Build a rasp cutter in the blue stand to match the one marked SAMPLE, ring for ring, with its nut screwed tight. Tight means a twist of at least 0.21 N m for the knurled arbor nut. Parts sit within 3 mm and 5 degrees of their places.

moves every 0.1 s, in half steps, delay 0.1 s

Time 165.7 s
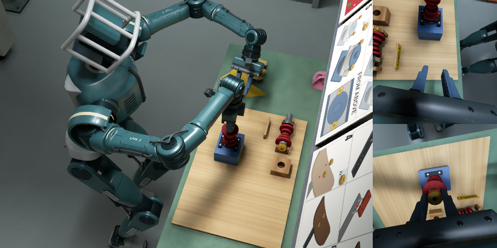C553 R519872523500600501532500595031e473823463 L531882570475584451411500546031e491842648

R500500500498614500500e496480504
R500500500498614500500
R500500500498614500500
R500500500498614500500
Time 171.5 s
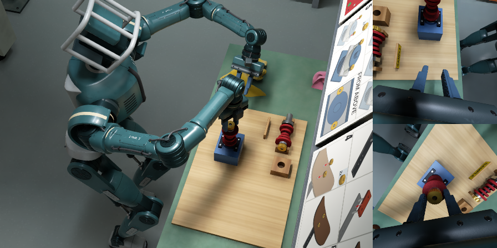C553 R520872523499600500573500568039e473821464 L531882569475584451411500546031e491842648

R500502498502388500500
R500500500500390500500
R500500502500396500500e502504502
R500500502500410502485
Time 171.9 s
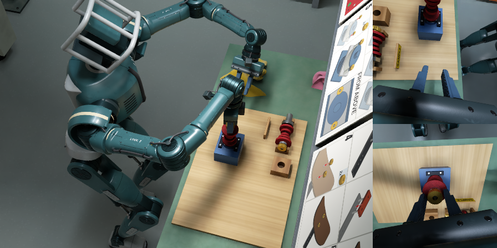C553 R520872523500600500490500600039e474825463 L531882569475584451411500546031e491842648

R500500500500444500500
R500500500500482500500
R500500500500530500500
R500500500500570500500
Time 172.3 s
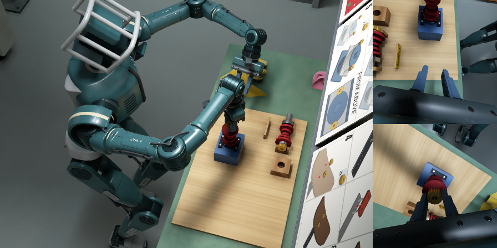C553 R520872523500600500460500592031e474825463 L531882569475584451411500546031e491842648

R500500500498596500500
R500500500498608500490
R500500500498612500500
R500500500498614500500e494480502
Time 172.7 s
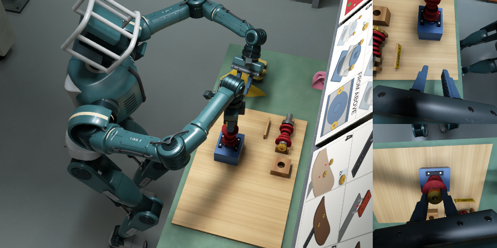C553 R520872523500600500520500598031e474824463 L531882570475584451411500546031e491842648

R500500500498614500500
R500502500498614500500
R500502500498612500500
R500502500498612500500
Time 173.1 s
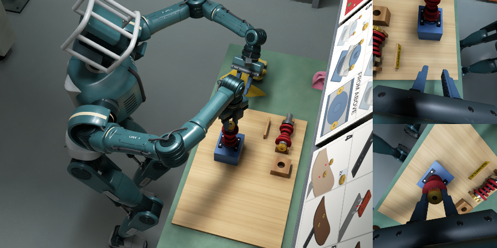C553 R520872523500600501586500551030e473821464 L531882570475584451411500546031e491842648

R500502500498614500500e494478506
R500502500498614500500
R500500500498612502500
R500500500498612502500
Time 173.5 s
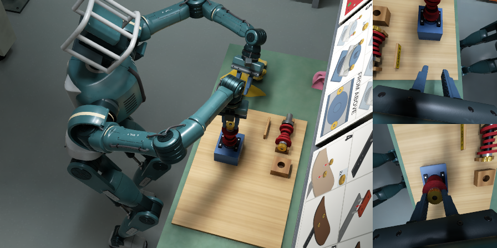C553 R520872523500600501595500470030e471817464 L531882570475584451411500546031e491842648

R500500500498614502500
R500500500498614500500
R500500500498614500500e493476510
R500500500498614500500
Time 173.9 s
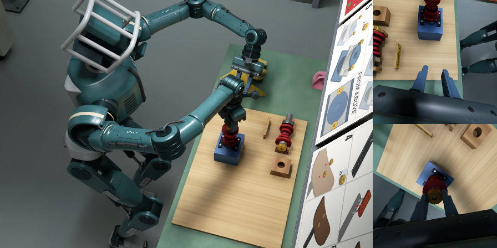C553 R520872523500600500533500405030e470812466 L531882570475584451411500546031e491842648

R500500498498612502500
R500500498498612502500
R500500498498614500500e493472514
R500500500498614500500
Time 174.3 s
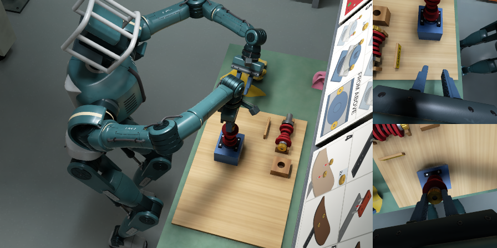C553 R520872523500600501462501408030e469809467 L531882570475584451411500546031e491842648

R500500498498614500500
R500500498498612502500
R500500498498604502500
R500500498498590502500e491476521
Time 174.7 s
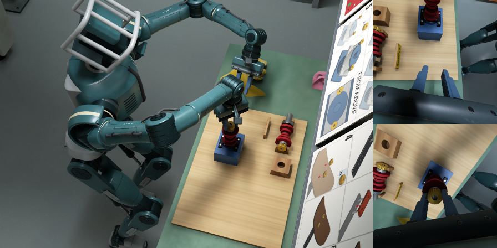C553 R520872523500600501406500467030e467803470 L531882570475584451411500546031e491842648

R500500498498554500500
hold
hold
hold
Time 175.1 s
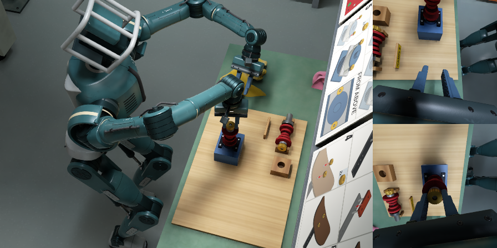C553 R520872523500600501400500508030e466800473 L531882570475584451411500546031e491842648

R500500498498498502514
R500500498498488502509
R500500500500458500500
R500500500502424500500
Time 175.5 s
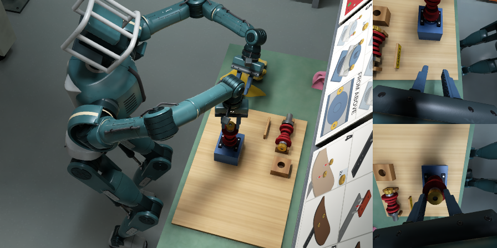C553 R520872523500600500400500495039e466801472 L531882569475584451411500546031e491842648

R498500500500400500500
R500500500500388500500
R500500502500384502500
R500500502502384502500
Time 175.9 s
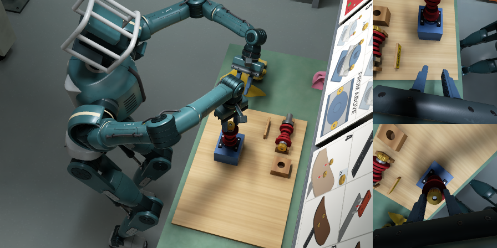C553 R520872523500600500426500433039e468805469 L531882570475584451411500546031e491842648

R500500500502384500500
R500500500502384500500e505520490
R500502500500382500500
R500500500500382500500
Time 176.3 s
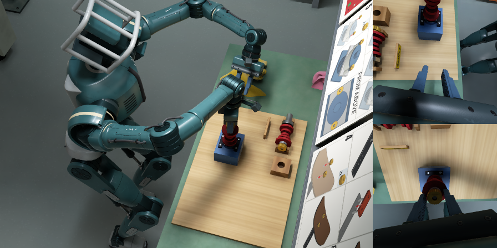C553 R520872523500600500513500401039e470812466 L531882570475584451411500546031e491842648

R500500500502384500500
R500500500502384500500
R500502500500384500500e506516496
R500500502500384502500
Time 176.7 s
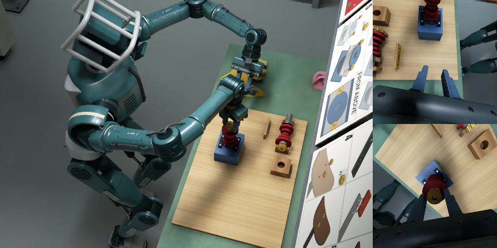C553 R520872523500600500583500445039e471816465 L531882569475584451411500546031e491842648

R500500502500384502500
R500500500502382500500
R500502498502382500500e502514494
R500500500502386500500
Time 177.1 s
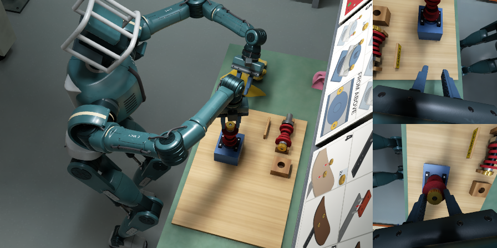C553 R520872523500600500599500517039e473819464 L531882570475584451411500546031e491842648

R500500500500394500500
R500500500500408502482
R500500500500440502500
R500500500500480500500
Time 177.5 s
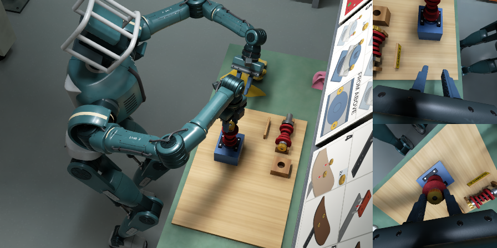C553 R520872523499600500563500578035e473822464 L531882569475584451411500546031e491842648

R500500500500532498500
R500500500500574500500
R500500500500598500500e496482504
R500500500498610500500
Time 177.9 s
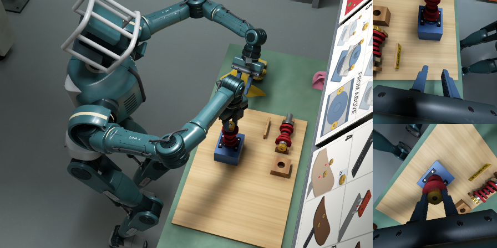C553 R520872523500600500583500555031e473822464 L531882570475584451411500546031e491842648

R500500500498616500500
R500500500498616500500
R500500500498616500500e494478506
R500500500498616500500
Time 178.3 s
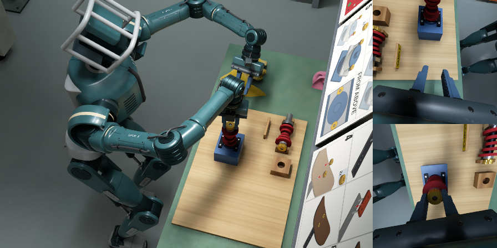C553 R520872523500600501597500475031e472819464 L531882569475584451411500546031e491842648

R500500500498616500500
R500500500498616500500
R500500500498616500500
R500500500498616500500e493474512
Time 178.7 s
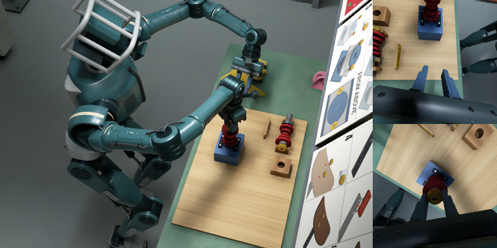C553 R520872523500600501544501410031e471814465 L531882569475584451411500546031e491842648

R500500500496616500500
R500500500496616500500
R500500498498616500500
R500500498498614500500
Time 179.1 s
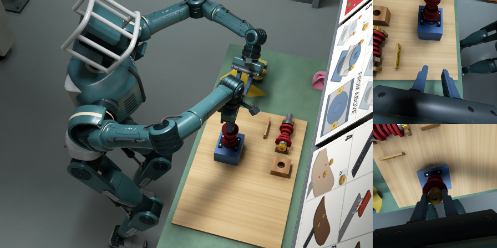C553 R520872523500600501462501408031e469810467 L531882570475584451411500546031e491842648

R500500498498606502500
R500500500496598502500e493474520
R500500498496586502500
R500500498498574502500
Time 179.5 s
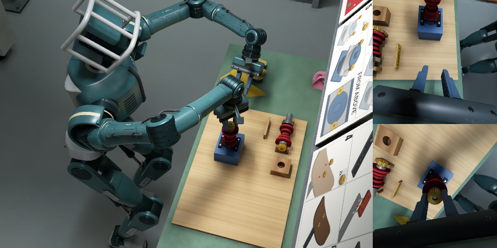C553 R520872523500600501409501459031e467805469 L531882570475584451411500546031e491842648

R500500498498560502500
R500500500498550502500
R500500500500538502500
R500500498500528502500
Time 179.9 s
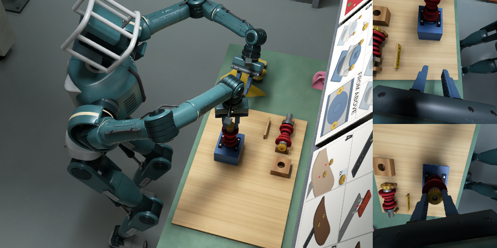C553 R520872523500600500400500499031e466802472 L531882570475584451411500546031e491842648

hold
R500500500500506502500
hold
hold
